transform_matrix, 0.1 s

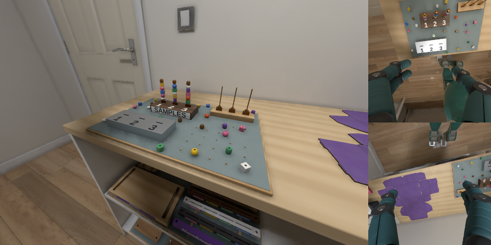R 370 -170 387, 0 1 -100, 0 100 1, 126, tips 0 -75 146, 12 74 147, -12 74 147. L 354 333 322, 0 -1 -100, 0 -100 1, 81, tips 0 53 146, 12 -44 145, -12 -44 145. Base. Head 34 29. Camera 178 50 193, 73 49 -48, 56 -83 0
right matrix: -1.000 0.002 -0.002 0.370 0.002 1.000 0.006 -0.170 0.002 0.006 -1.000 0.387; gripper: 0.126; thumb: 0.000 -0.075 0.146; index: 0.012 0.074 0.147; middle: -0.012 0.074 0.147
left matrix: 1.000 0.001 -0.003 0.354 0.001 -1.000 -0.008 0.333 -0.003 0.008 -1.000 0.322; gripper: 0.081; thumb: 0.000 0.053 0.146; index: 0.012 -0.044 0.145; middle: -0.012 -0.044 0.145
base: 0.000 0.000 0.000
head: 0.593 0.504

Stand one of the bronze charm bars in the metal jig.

right matrix: -1.000 0.001 -0.004 0.371 0.001 1.000 0.000 -0.171 0.004 0.000 -1.000 0.388
left matrix: 1.000 0.000 -0.004 0.354 0.000 -1.000 -0.007 0.333 -0.004 0.007 -1.000 0.322; gripper: 0.062; thumb: 0.000 0.045 0.144; index: 0.012 -0.032 0.132; middle: -0.012 -0.032 0.132
